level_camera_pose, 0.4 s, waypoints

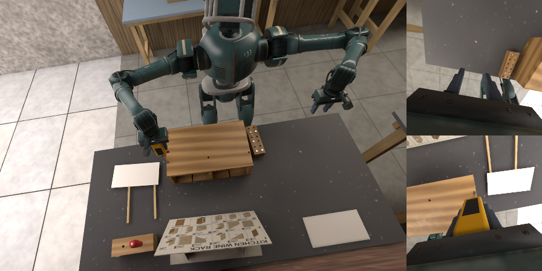R -252 795 384, -1 100 -2, -99 -1 -15, 42. L 445 788 538, 0 100 0, -99 0 -11, 44. Base. Camera 1105, -7 87 48, 100 8 0
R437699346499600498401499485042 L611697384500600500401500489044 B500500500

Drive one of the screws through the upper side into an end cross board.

R437703346500600500401500487032
